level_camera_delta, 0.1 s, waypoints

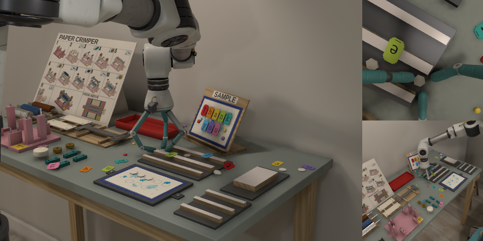R -56 525 1343, 4 100 -3, -76 5 65, 30, tips 0 -22 167, 19 11 167, -19 11 167. Base. Camera 510, 0 29 96, 100 0 0

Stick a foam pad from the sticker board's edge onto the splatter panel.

R499500500499499500489t500506500i495497500m505496500 B500500500
